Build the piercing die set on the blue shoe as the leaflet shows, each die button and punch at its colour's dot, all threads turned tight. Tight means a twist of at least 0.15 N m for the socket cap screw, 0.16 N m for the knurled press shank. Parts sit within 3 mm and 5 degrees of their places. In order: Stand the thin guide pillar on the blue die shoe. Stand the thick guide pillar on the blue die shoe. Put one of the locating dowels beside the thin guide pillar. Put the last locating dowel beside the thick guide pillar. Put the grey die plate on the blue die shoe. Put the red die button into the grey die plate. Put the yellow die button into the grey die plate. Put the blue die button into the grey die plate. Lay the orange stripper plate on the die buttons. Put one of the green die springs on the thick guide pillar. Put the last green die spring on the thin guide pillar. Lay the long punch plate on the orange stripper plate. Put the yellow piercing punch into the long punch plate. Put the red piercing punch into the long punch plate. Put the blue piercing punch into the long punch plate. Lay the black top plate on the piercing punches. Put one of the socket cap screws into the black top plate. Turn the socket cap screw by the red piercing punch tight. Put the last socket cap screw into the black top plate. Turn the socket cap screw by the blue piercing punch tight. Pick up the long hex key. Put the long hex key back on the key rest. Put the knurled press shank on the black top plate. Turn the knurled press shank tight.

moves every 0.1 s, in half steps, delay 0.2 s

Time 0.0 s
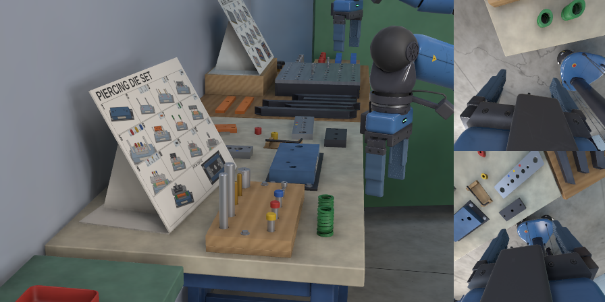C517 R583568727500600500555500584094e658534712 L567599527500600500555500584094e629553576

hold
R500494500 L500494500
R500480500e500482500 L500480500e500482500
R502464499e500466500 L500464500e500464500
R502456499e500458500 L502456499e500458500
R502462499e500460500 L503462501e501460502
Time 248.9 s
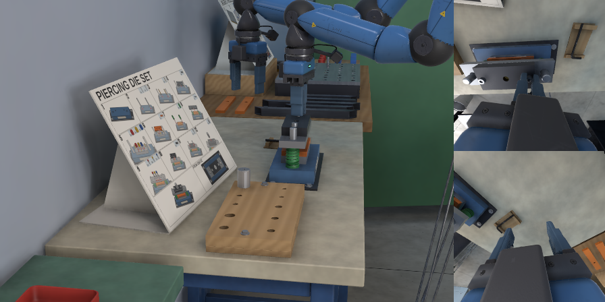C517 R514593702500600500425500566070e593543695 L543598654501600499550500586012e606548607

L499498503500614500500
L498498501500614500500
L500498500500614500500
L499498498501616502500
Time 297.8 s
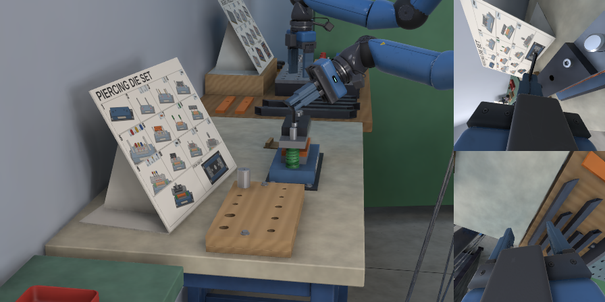C517 R555593762500600500457500590070e625543723 L536589638419549469549587507005e630557591

L502504499
hold
L503504498
hold
L503504498
L502504499
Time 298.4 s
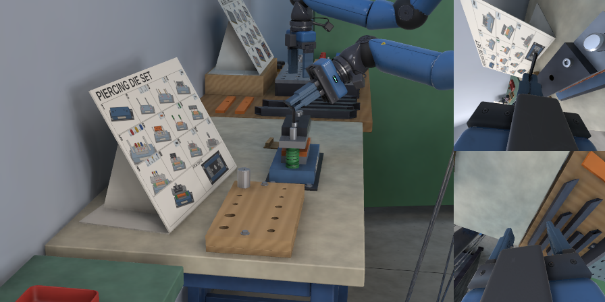C517 R555593762500600500457500590070e625543723 L536589638418549469549587507005e630557591

L499504498502496499500
L496502498502488499500
L498502497502488499500
hold
L502504499501504497500
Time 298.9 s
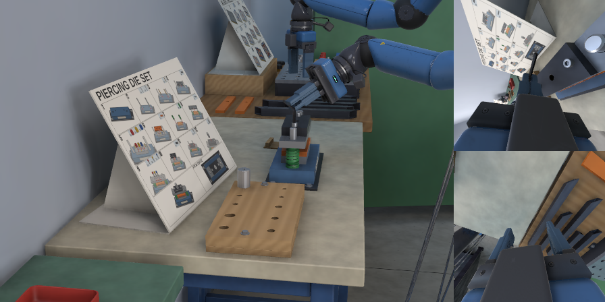C517 R555593762500600500457500590070e625543723 L536589638420549466549587510005e629557592

L506504499502512499500
L507502500502516499500
L505502501502516499500
L503502501
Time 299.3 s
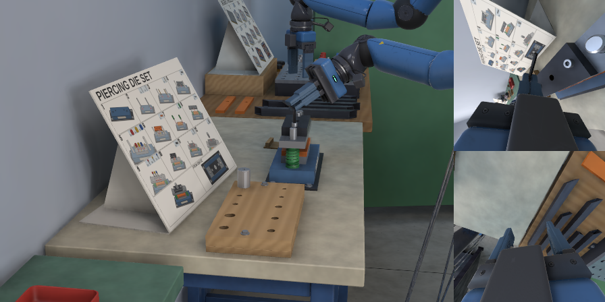C517 R555593762500600500457500590070e625543723 L537589638419549468549587508005e630557591

L501502502
L498502501501496497500
L496502500501490497500
L497502499502490499500
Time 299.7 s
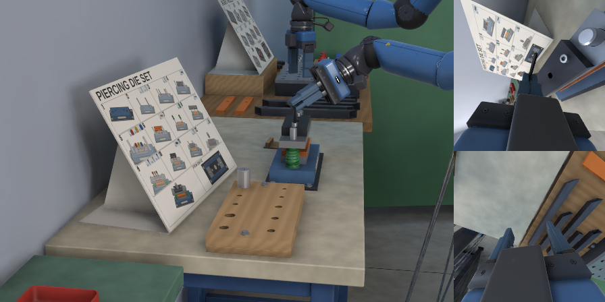C517 R555593761500600500457500590070e625543723 L537589638417549474550587505005e632556588

hold
hold
hold
L499502498
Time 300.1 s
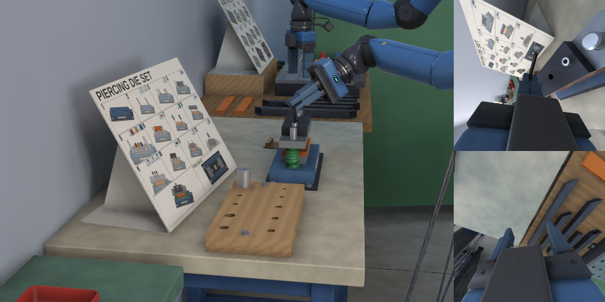C517 R555593762500600500457500590070e625543723 L537589638419550469550586508005e630557591

hold
L497502499
hold
hold
L497502499
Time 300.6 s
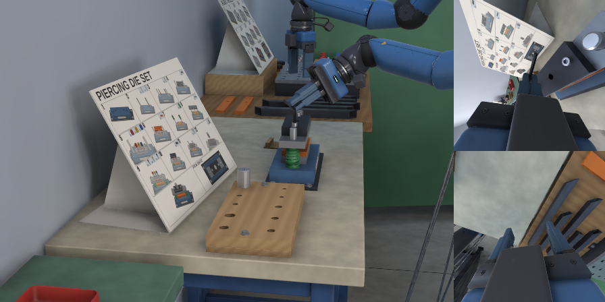C517 R555593762500600500457500590070e625543723 L537589638419550469550586508005e630557591

L496502500500494500500
L492502498500482500500
L493502497502480499500
hold
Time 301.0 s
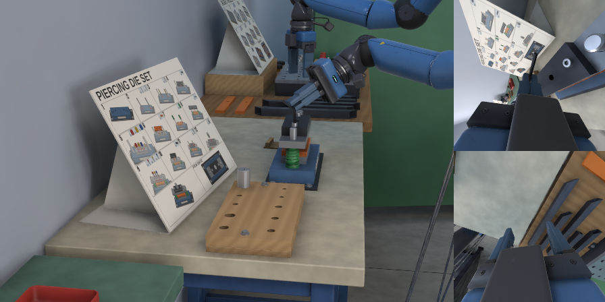C517 R555593762500600500457500590070e625543723 L536589638420550466550586509005e629557592

L502500499501506502500
L507500500501522502500
L510500501500528500500
L510500501500528500500
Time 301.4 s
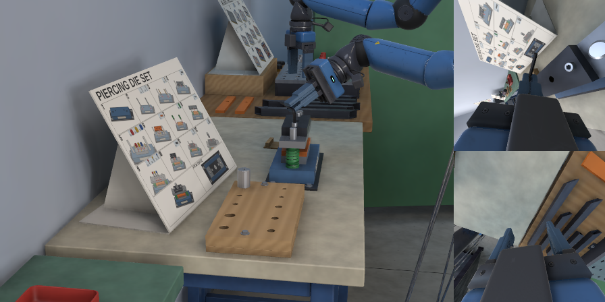C517 R555593762500600500457500590070e625543723 L536589638421550464549586511005e628558594

L507500503498520501500
L502502503497506499500
L498502501497494499500
L496502500497486499500
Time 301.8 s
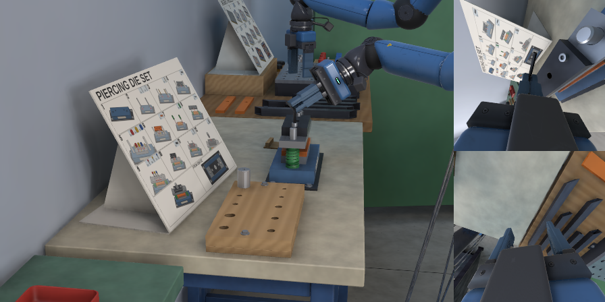C517 R555593761500600500457500590070e625543723 L537589638416550477550587504006e633556587

L496502498499484498500
hold
L499502498
hold
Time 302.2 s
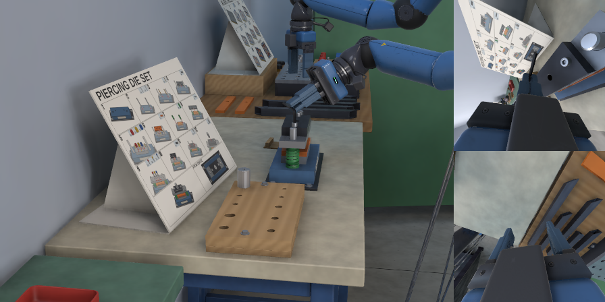C517 R555593762500600500457500590070e625543723 L536590638419550469550586508005e630557590

hold
hold
hold
L502500499500506500500
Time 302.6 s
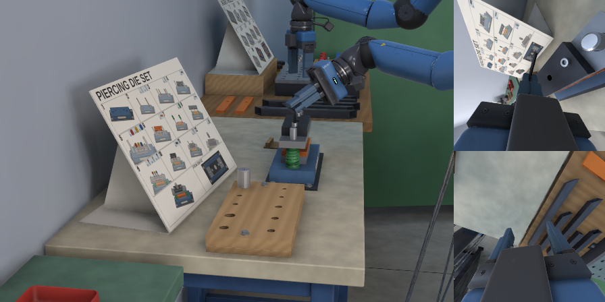C517 R555593762500600500457500590070e625543723 L536590638419550470550586508005e630557591

L504498500500516500500
L507498500500524500500
L510500501500530500500
L510500501497532499500
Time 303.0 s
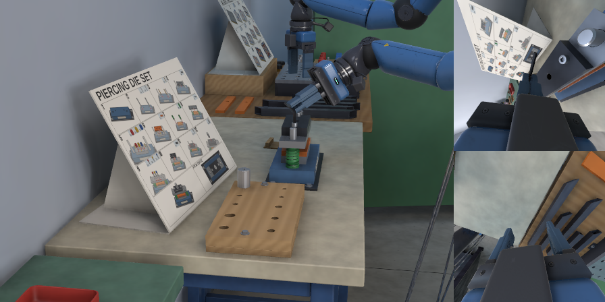C517 R555593762500600500457500590070e625543723 L537590638417550476551586505006e632556588

L510500501497530499500
L510500501497524499500
L509500499496518500500
hold
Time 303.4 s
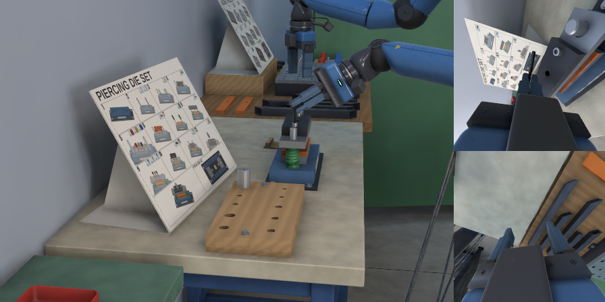C517 R555593761500600500457500590070e625543723 L538590638414550496550586495007e641553580

hold
hold
L507502500495514499500
L512502500495522499500
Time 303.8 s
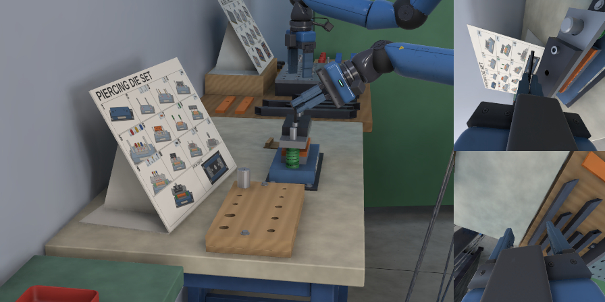C517 R555593762500600500457500590070e625543723 L539590638413550498550586493007e642553579

L512502500497522499500
L511502498497518499500
L506502499495512499500
hold
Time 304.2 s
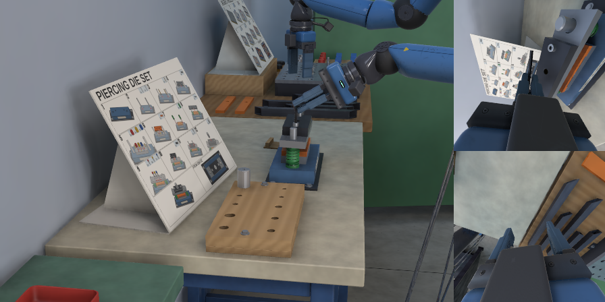C517 R555593761500600500457500590070e625543723 L540590638414550509548587488008e646551577

hold
hold
L509504499496512500500
L512504497496522500500
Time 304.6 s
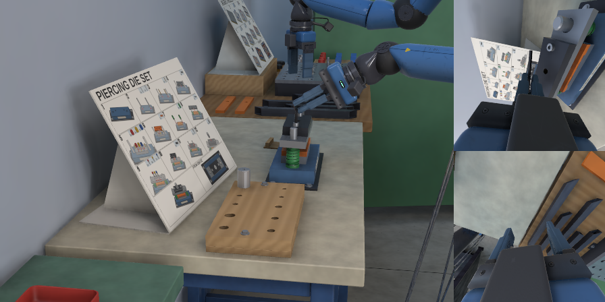C517 R555593762500600500457500590070e625543723 L540590638414550511548586486009e648551577

L508500498500520500500
L504498500500512500500
hold
hold
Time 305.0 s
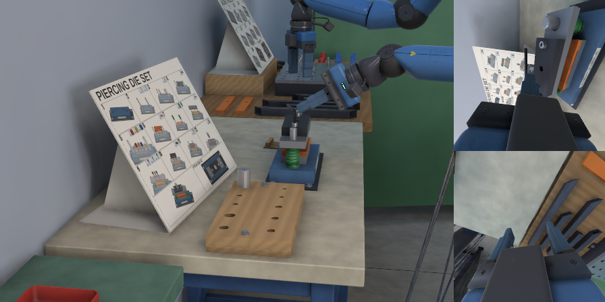C517 R555593762500600500457500590070e625543723 L542590638416550521546586479000e653549578

hold
hold
hold
hold
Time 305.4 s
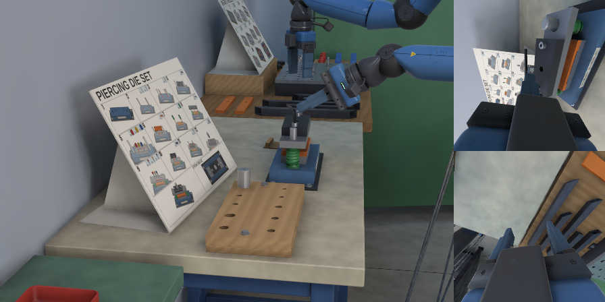C517 R555593762500600500457500590070e625543723 L541590638416550521546586478000e654549578

hold
hold
hold
hold
hold
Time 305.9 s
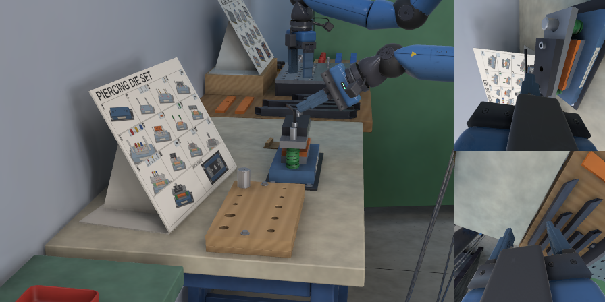C517 R555593762500600500457500590070e625543723 L542590638416550521546586478000e654549578

hold
hold
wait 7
L498498501500490500519
L497498502502480499500
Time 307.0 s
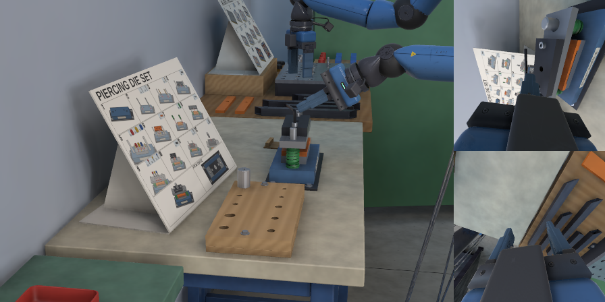C517 R555593762500600500457500590070e625543723 L541590638416550521546586478000e654549578

L495496503502472499500
L494496501503464501500
L494494501503462501500
L497494502503464501500
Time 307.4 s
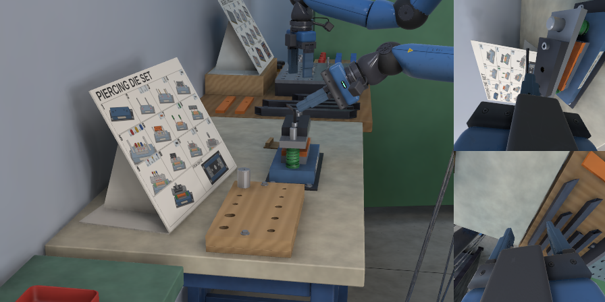C517 R555593762500600500457500590070e625543723 L541590638414551510549586485001e648550577

L498496501501470502500
L498498501500478500500
L500498500500488500500
hold
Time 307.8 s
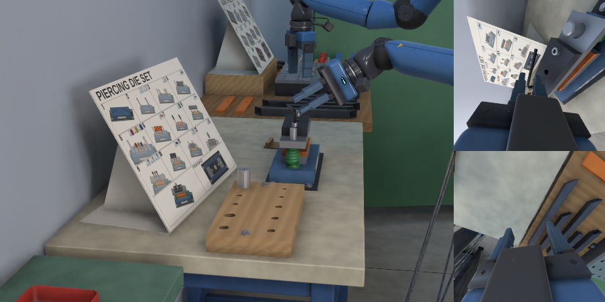C517 R555593762500600500457500590070e625543723 L540589639414549489550587500019e638554581

hold
hold
L500500500
hold
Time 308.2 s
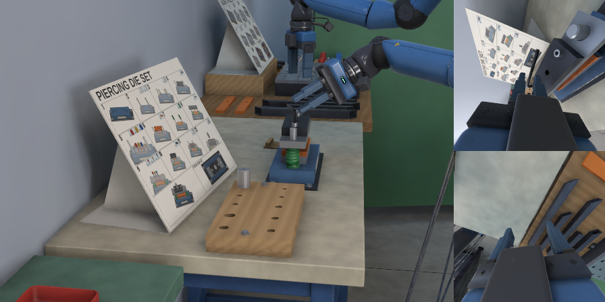C517 R555593762500600500457500590070e625543723 L540588639414549484550587502019e636555582

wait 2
L492504498500498500503
L485508498
L483510499
L485510498501498497500
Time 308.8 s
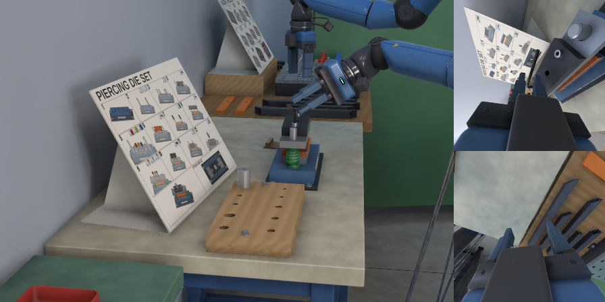C517 R555593762500600500457500590070e625543723 L539589638415549483550587503020e636555583

hold
L497500499500500500500
hold
L502500499500500500478
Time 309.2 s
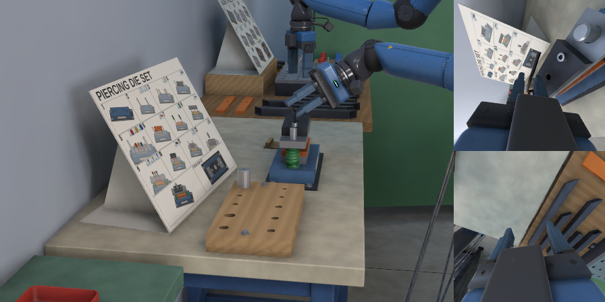C517 R555593762500600500457500590070e625543723 L536591638415550483551586503022e635556585

hold
L500498500
hold
hold
hold
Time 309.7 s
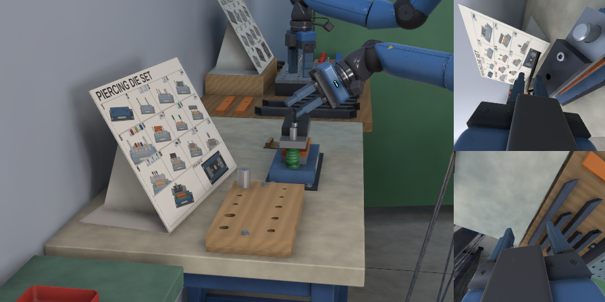C517 R555593762500600500457500590070e625543723 L536591638415550483551586503022e635556585

hold
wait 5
L499500503
hold
hold
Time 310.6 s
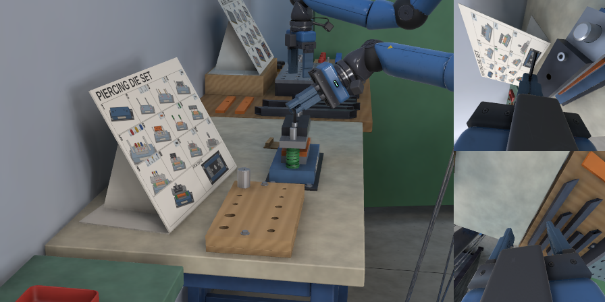C517 R555593762500600500457500590070e625543723 L536591638415550483551586503006e635556585

L502498503501508502500
L505498504501518502500
L507498503500524500500
L508498502500526500500
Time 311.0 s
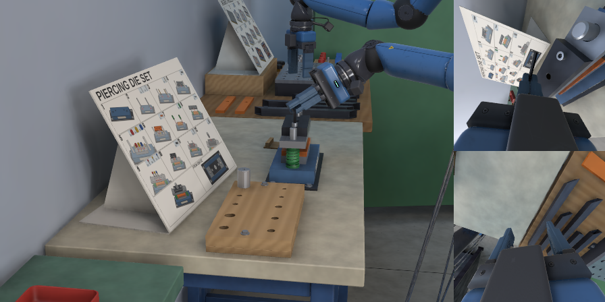C517 R555593761500600500457500590070e625543723 L536591638414550488550586500006e637555583

L509498504500526500500
L511498503498524501500
L510500501497520499500
L508500502496514500500
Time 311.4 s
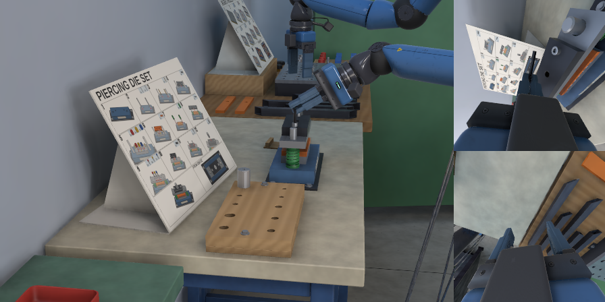C517 R555593761500600500457500590070e625543723 L537591638413550502550587494006e642553580

L507500500496508500500
hold
L505500501
hold
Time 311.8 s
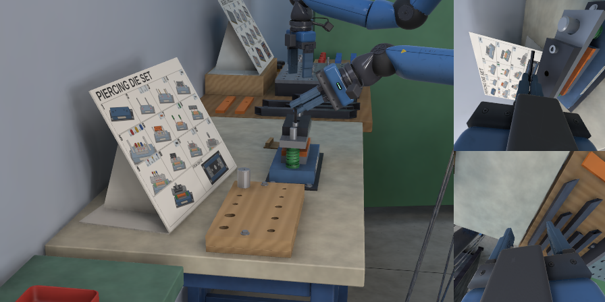C517 R555593762500600500457500590070e625543723 L538590638413549508549587491007e646552579

hold
L503502501495494499500
L500500500495486499500
L498500501497480499500
L498498501497480499500
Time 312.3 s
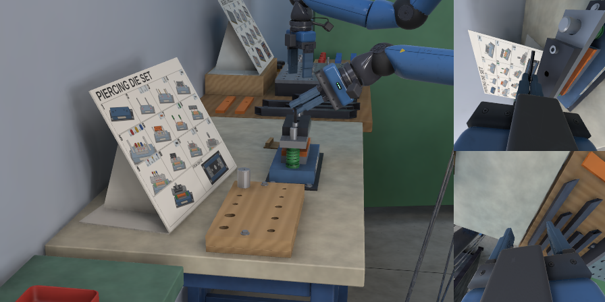C517 R555593761500600500457500590070e625543723 L537591638413550504549587493007e645552579

L500498500496488500500
hold
hold
hold
